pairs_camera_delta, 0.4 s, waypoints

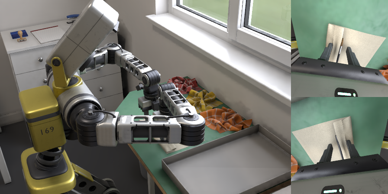R 93 159 1402, 5 86 50, -90 25 -34, 45. L 33 102 1504, 5 86 51, 90 -26 35, 45. Base. Camera 875, -5 -86 -50

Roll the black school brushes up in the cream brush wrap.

R: position x=+3 y=-8 z=-3 rotation rx=+0.0 ry=+0.0 rz=-0.1 | L: position x=+3 y=-8 z=-2 rotation rx=+0.0 ry=+0.0 rz=-0.1
